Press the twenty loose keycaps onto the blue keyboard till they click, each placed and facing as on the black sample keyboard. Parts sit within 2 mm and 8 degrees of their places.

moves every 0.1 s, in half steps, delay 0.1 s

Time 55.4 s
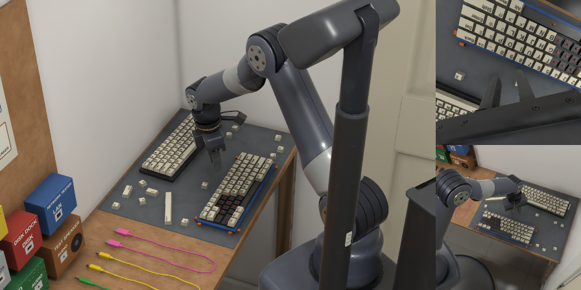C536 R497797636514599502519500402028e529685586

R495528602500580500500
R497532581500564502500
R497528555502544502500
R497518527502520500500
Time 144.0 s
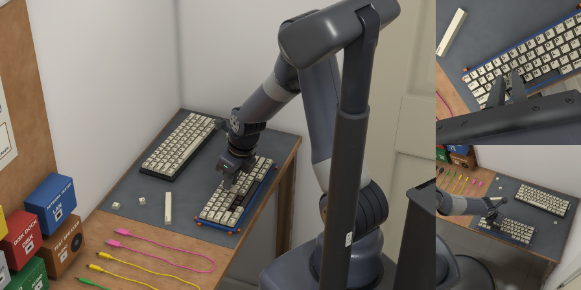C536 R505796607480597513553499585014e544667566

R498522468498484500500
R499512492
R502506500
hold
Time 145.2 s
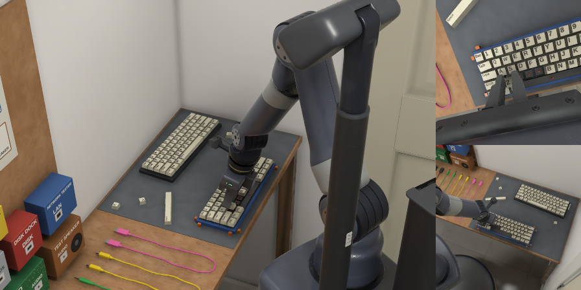C536 R504800598478597509539500592014e542668566

hold
R502508498
R500516498500498500500
R500514498
R500508498
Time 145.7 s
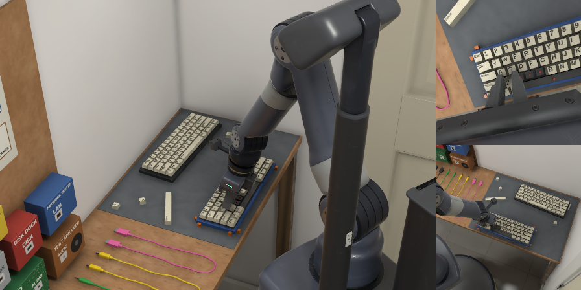C536 R504802598478597509539500592014e541669567

hold
R502500500500500500510
R502498502500500500507
hold
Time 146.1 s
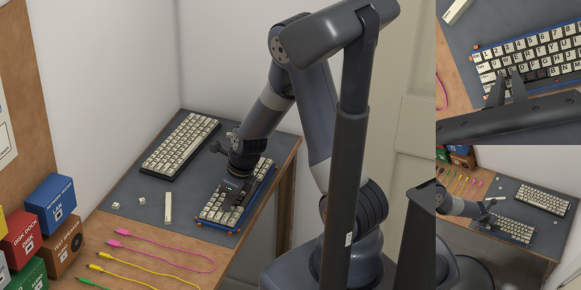C536 R504803598478597509539500592018e540669568

hold
hold
hold
R500494498497500496500
R500490498495500493500
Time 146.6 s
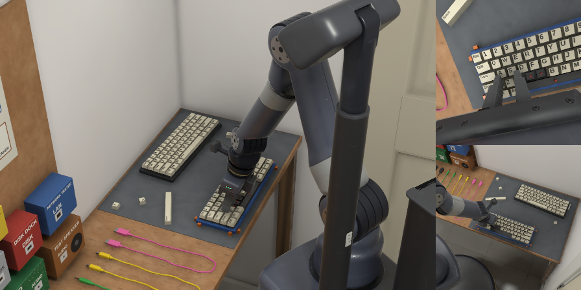C536 R504803598478597509539500592021e540669568

R500492498494500489500
R502496500494500487500
R502500500497500490500
hold
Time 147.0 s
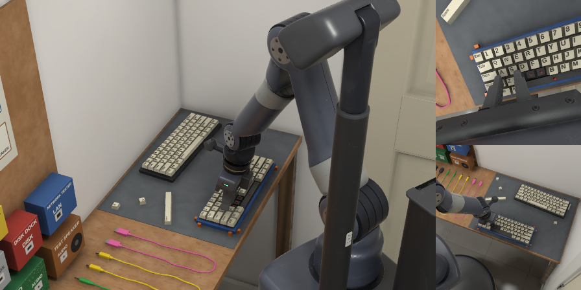C536 R504802598486599505539501592021e539669567

hold
R502498500500500500479
hold
hold
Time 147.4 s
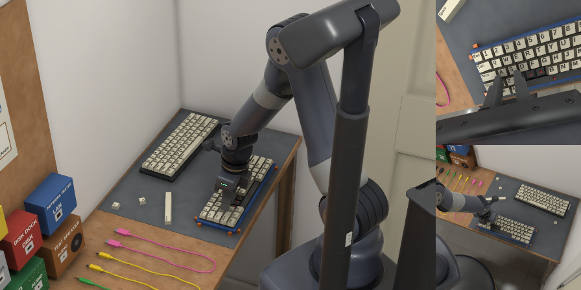C536 R504802598488599505539500592020e539669567

hold
hold
hold
hold
R502506500
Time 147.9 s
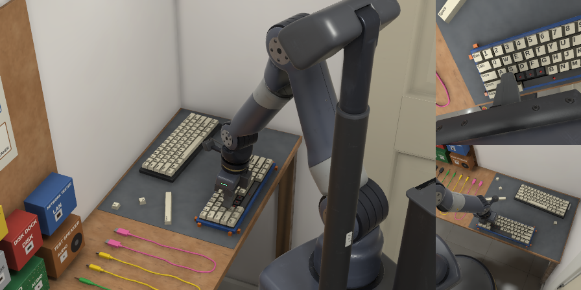C536 R504802598488599505539500592000e539669567

R502514500
R502522500
R502526500
R502526500
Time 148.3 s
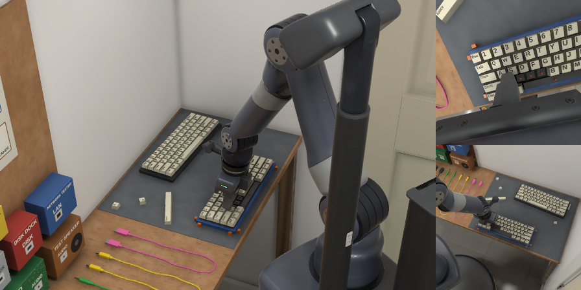C536 R504804598487599505539500592000e537670569

R502526500
hold
hold
R502504500500500500528
R498484500
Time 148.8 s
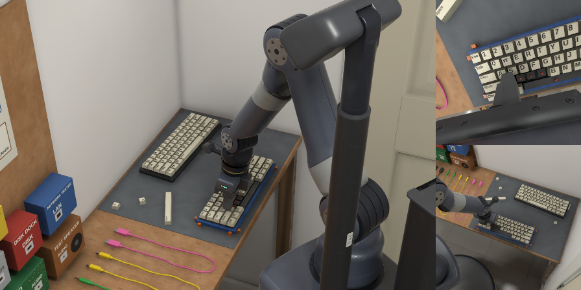C536 R504804598488599505539500592000e537671569

R476466503
R448458507500498500500
R417474511
R393490516500498500500
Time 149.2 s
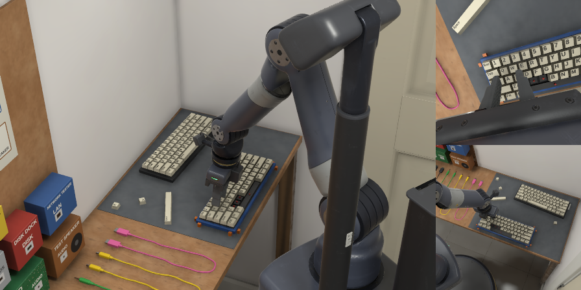C536 R496797599488599505538500592028e538669565

R383498518
R383500518500498502500
R383500516500498502500
R383500516500496500500
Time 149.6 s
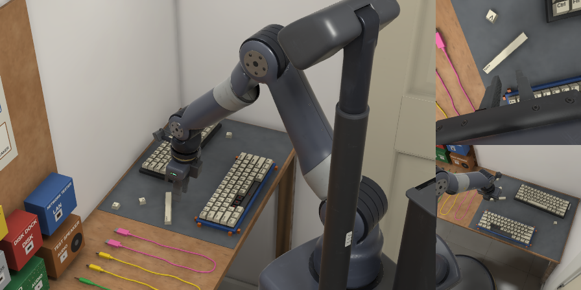C536 R471797603488599505537500593028e526676567

R383504518
R383510518500498502500
R387520517
R397528514500498502500
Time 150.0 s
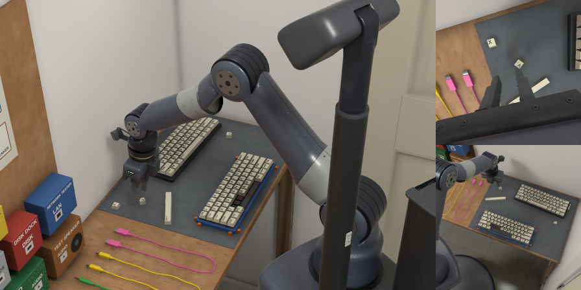C536 R445799606488599505536500593028e512688570

R419532511
R445528509
R476518505
R494510501
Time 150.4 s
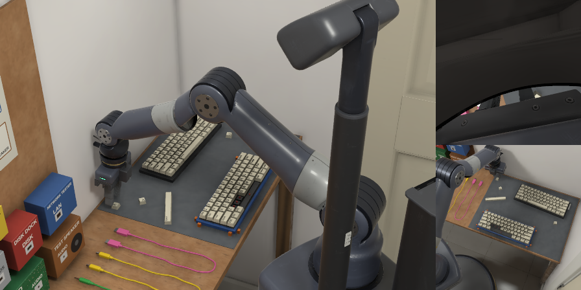C536 R429805608488599504535500594028e500703572

hold
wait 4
R504498499
hold
hold
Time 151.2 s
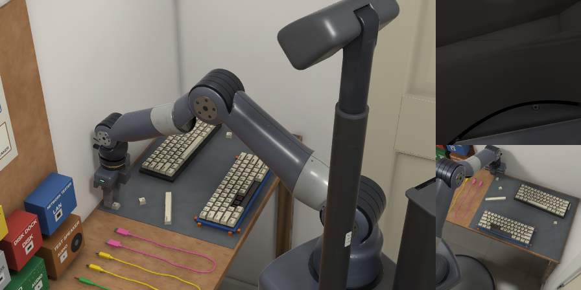C536 R429806608488599505535500594028e500704573

hold
R504506499
R504514499500500500484
R502512502
R502504502
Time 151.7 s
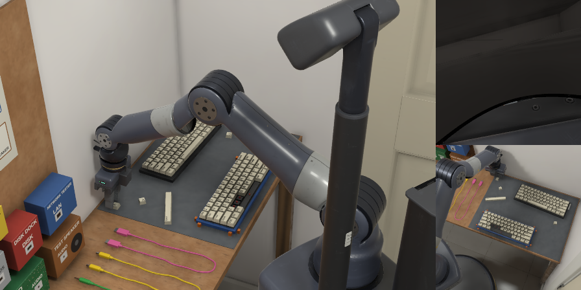C536 R429808608488599504535500594018e499705573

hold
R502500498500500502496
hold
hold
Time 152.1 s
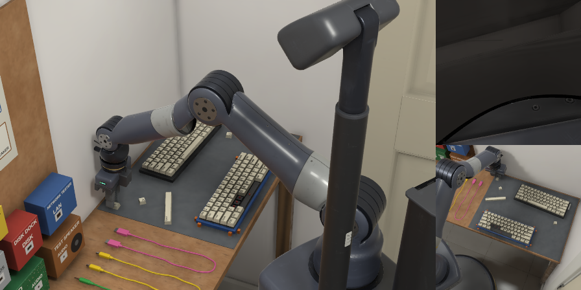C536 R429809608487599505535500594014e499705573

R504500499
hold
R504496499
R504482499
R506464499
R528454498
R554454495
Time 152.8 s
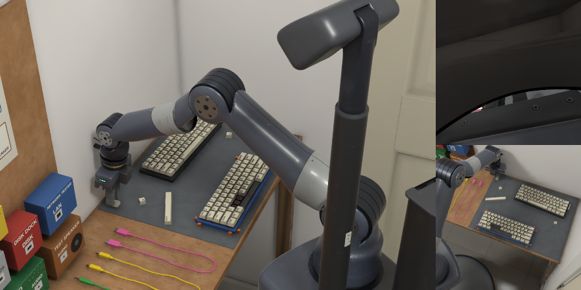C536 R430805608487599505535500594014e500703573

R588460492500502500500
R612466491
R624474490500502498500
R626484489500502498500
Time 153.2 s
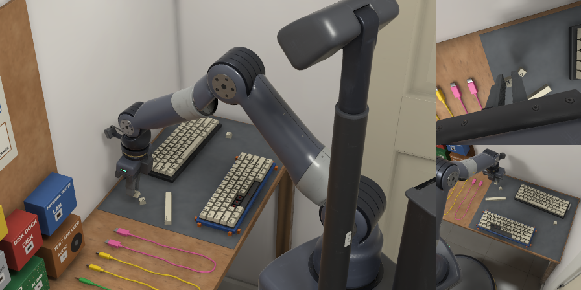C536 R447797607487599505535500593014e512688570

R624492490
R626496489500502500500
R624500490500504500500
R624500490
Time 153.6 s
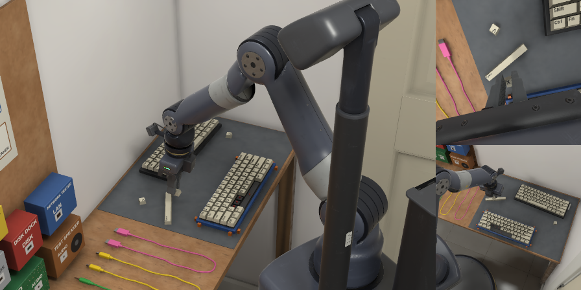C536 R473795605487599505537500593014e527676568

R620502490500502498500
R610508491500502498500
R586516493
R560522496
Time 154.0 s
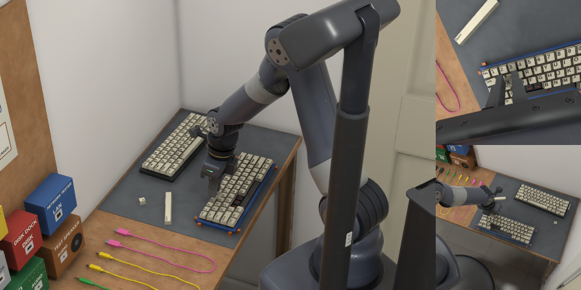C536 R498796603487599505539500592014e539669566

R528520498
R508514499
R502506500
R502502500500502500500
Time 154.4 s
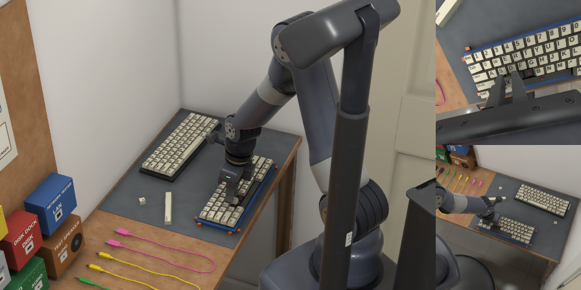C536 R506800602487599505539500592014e541669568

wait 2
R500498500
hold
R500504500
R502512500
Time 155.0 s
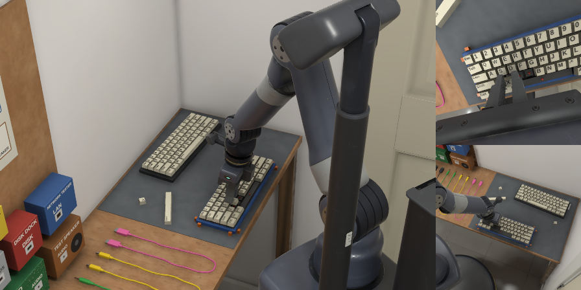C536 R506800602488599505540500592014e541669569

R502514500
R502510500
R502506500
hold
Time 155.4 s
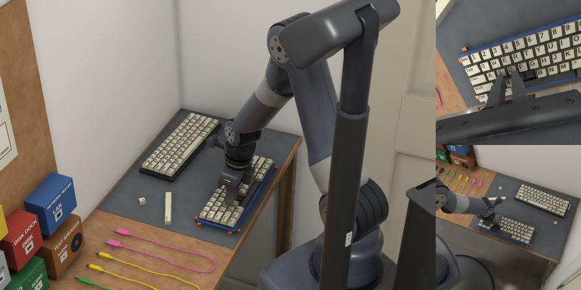C536 R506803602488599505539500592014e539670570

R502500500500498500510
R500500500500498500507
R500500500500500500500
hold
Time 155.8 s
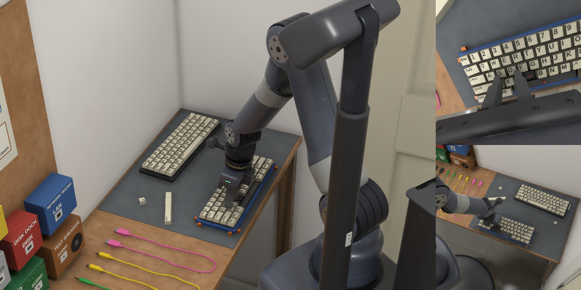C536 R506803603488599505539500592024e539671571

hold
R502498500
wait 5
R500500498
hold
hold
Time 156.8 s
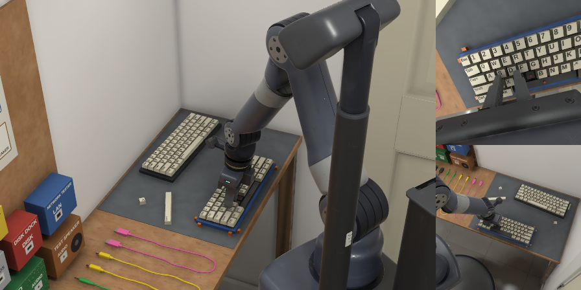C536 R506803602488599505539500592021e539671571

hold
R502494500
R502490500
R502490500
hold
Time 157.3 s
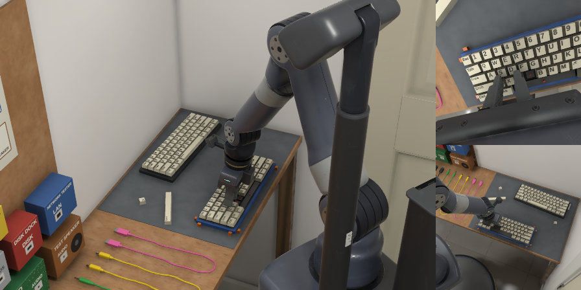C536 R506802602488599505539500592021e539670570

hold
R502498500500500500479
hold
hold
hold
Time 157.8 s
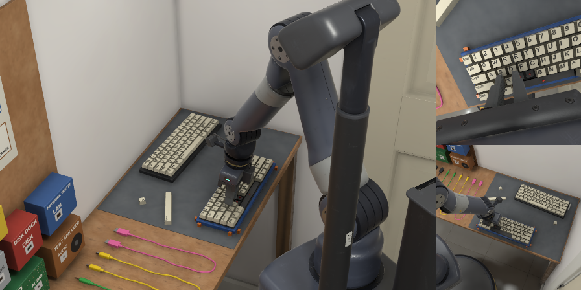C536 R506802602488599505539500592011e540670569

hold
hold
R500500500
R500506500
R502514500
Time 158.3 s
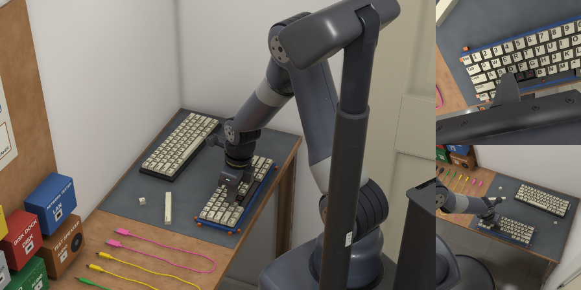C536 R506802602488599505539500592000e540670570

R502522500
R502524500
R500524500
hold
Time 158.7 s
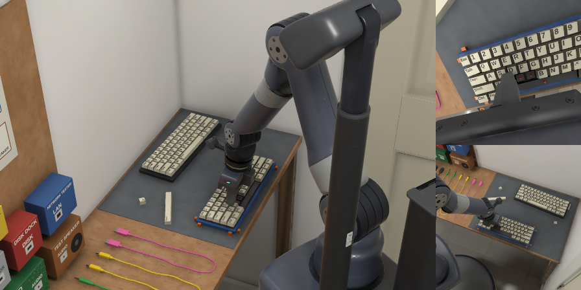C536 R506804602487599505539500592000e538671571

R502524500
hold
hold
R500504500500500500528
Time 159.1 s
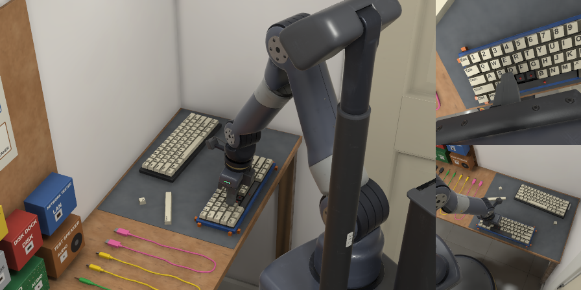C536 R506804602488599505539500592000e538671571

R501484504
R500466528500498500500
R500458559500496502500
R498474593500492502500
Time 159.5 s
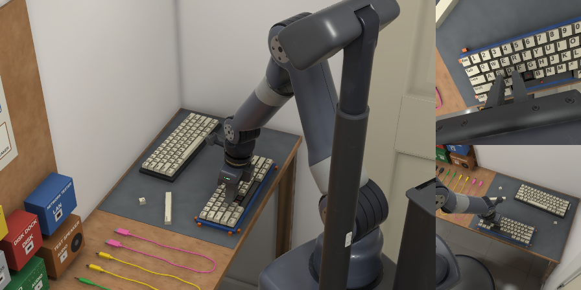C536 R506800605488599505539500592020e541670570

R498490619500490500500
R497498632500488500500
R496500634500488500500
R497500632500490500500
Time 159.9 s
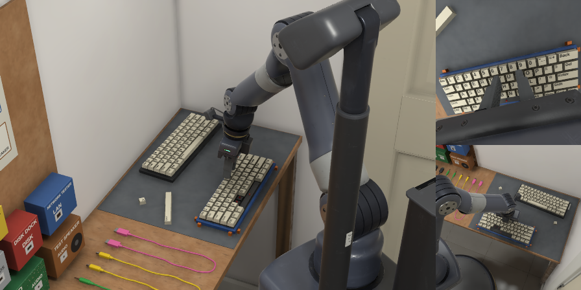C536 R505797629487599504532501595028e542675580

R497500630502490500500
R496504634502490500500
R495510630502490500500
R497520626502490502500
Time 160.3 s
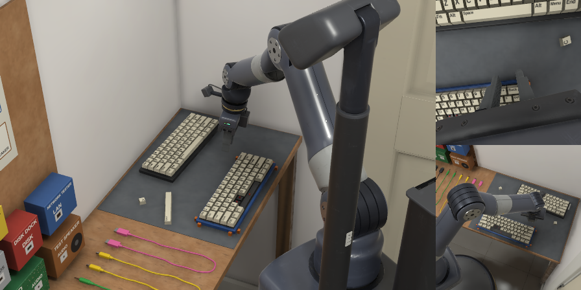C536 R503797657487599502524501597028e540688596

R498530619502490502500
R496532591502492500500
R496528561502496500500
R498516529502498502500
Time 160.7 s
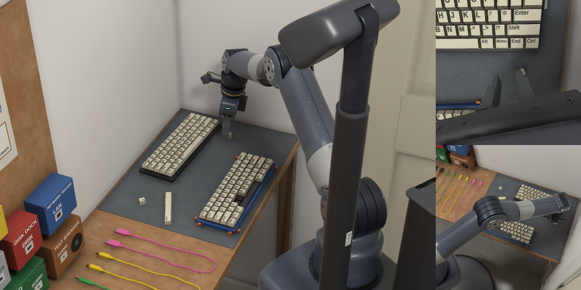C536 R503803682487599501517501599028e539709611

R499510508
R500504500
hold
hold
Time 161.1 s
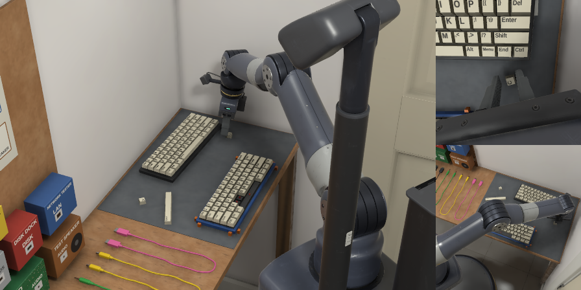C536 R502806686486599501516501599028e539714614

hold
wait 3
R500496498
hold
hold
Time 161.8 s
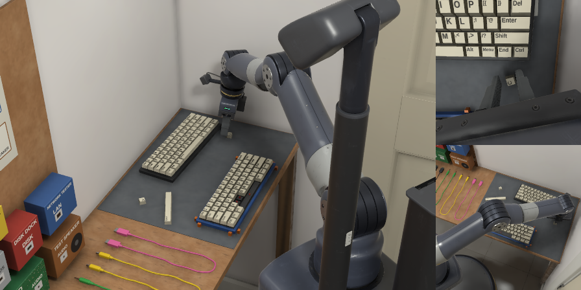C536 R502806686486599502516501599028e539714614

hold
R502510500
R504518499500500500484
R504514499
R502504498
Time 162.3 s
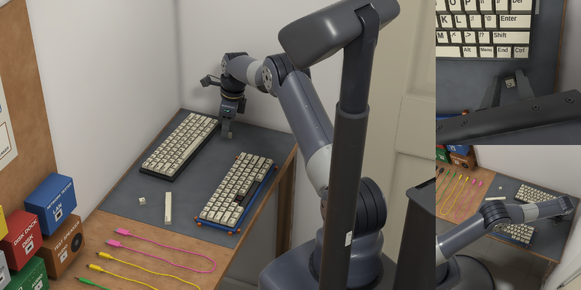C536 R502808686486599501516501599024e539715614

hold
R500498498500500500496
hold
hold
hold
